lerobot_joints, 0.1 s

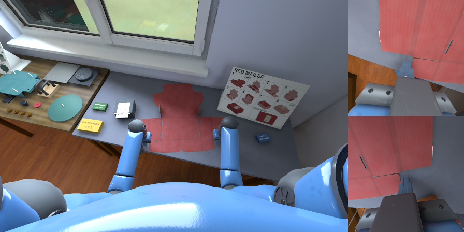R joints 11 -3 98 0 -95 -13, 410 -281 25, 1 0 -100, 3 -100 0, 0. L joints -10 -3 98 0 -95 7, 411 159 25, 1 0 -100, -4 -100 0, 0. Torso joints 717. Base. Head -2 59. Camera 96 -2 867, 51 -2 -86, -4 -100 0
{"right_j1.pos": 11.3, "right_j2.pos": -3.2, "right_j3.pos": 98.4, "right_j4.pos": 0.2, "right_j5.pos": -94.9, "right_j6.pos": -13.1, "right_grip.pos": 0, "left_j1.pos": -9.6, "left_j2.pos": -3.3, "left_j3.pos": 98.3, "left_j4.pos": 0.2, "left_j5.pos": -94.7, "left_j6.pos": 7.3, "left_grip.pos": 0, "t1.pos": 716.9, "forward.pos": 0.0, "left.pos": 0.0, "turn_left.pos": 0.0, "pan.pos": -2.3, "tilt.pos": 59.3}

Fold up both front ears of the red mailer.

{"right_j1.pos": 11.3, "right_j2.pos": -3.7, "right_j3.pos": 98.1, "right_j4.pos": -0.1, "right_j5.pos": -94.3, "right_j6.pos": -12.9, "right_grip.pos": 0, "left_j1.pos": -9.8, "left_j2.pos": -3.7, "left_j3.pos": 98.2, "left_j4.pos": 0.0, "left_j5.pos": -94.3, "left_j6.pos": 7.4, "left_grip.pos": 0, "t1.pos": 716.9, "forward.pos": 0.0, "left.pos": 0.0, "turn_left.pos": 0.0, "pan.pos": -2.3, "tilt.pos": 59.3}
